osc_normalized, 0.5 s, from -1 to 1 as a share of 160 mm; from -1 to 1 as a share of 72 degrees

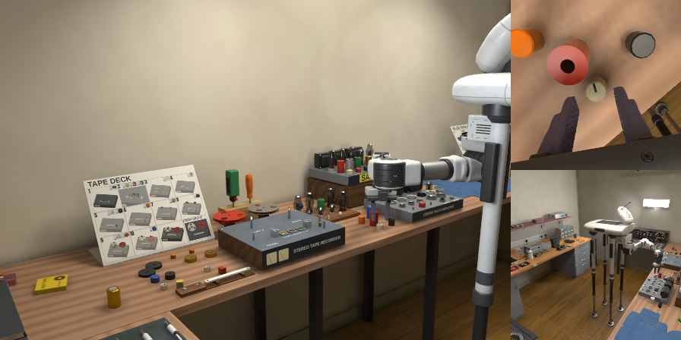R 579 89 48, 0 0 -100, -59 -81 0, 39. Base. Camera -560 1444 610, 81 -55 -21, -57 -82 -3

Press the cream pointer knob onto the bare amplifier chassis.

[-0.002, -0.001, -0.155, 0.000, 0.000, 0.000, 0.28, 0.000, 0.000, 0.000]
